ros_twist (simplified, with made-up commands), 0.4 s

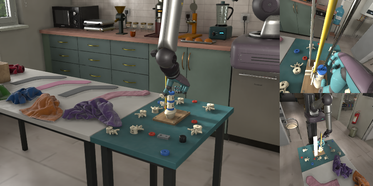R 426 -75 121, 31 -14 -94, -45 -89 -2, 29, tips 16 17 107, 16 77 108, 6 43 74, -10 41 66, -21 39 60. Base. Camera -64 1127 561, 45 -83 -32, -88 -47 -1

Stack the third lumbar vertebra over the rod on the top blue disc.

twist: {linear: {x: -0.067, y: 0.061, z: -0.033}, angular: {x: 0.10, y: 0.03, z: 1.15}}
gripper: {position: 0.028}
thumb: {thumb_x: 0.000, thumb_y: 0.000, thumb_z: 0.000}
index: {index_x: 0.000, index_y: 0.000, index_z: 0.000}
middle: {middle_x: 0.000, middle_y: 0.000, middle_z: 0.000}
ring: {ring_x: 0.000, ring_y: -0.002, ring_z: 0.000}
little: {little_x: 0.000, little_y: 0.000, little_z: 0.000}
cmd_vel: {linear: {x: 0.000, y: 0.000}, angular: {z: 0.000}}
